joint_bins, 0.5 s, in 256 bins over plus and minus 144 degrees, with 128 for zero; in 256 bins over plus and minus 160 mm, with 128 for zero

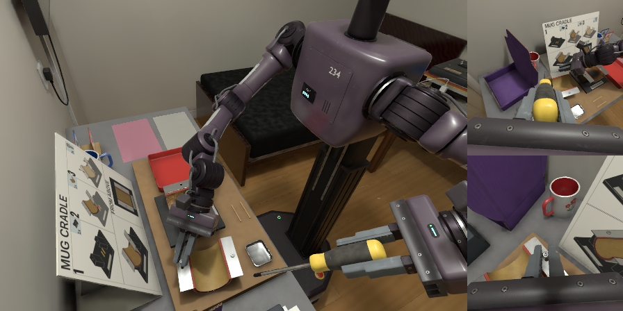R joints 47 1 -54 73 -39 -45 -124, 602 181 127, 50 50 -70, 71 -71 0, 10. L joints 120 113 -83 121 -75 25 -101, 414 405 389, 67 -42 -62, -53 -85 0, 29. Torso joints 783. Base. Camera 666 485 735, -37 -64 -67, -90 44 8

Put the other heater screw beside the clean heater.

128 128 127 127 129 129 128 0 128 128 128 128 128 128 128 0 128 128 128 128
